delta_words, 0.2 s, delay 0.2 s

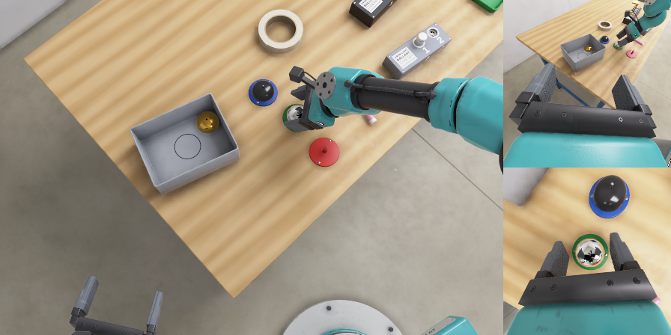R 90 931 402, -63 77 14, 21 -1 98, 68. L -210 706 -5, 18 28 94, 97 12 -22, 94. Camera 977, -1 96 27, 100 2 0

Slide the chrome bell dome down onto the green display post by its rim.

R right 20 up 60 near 30 L right 0
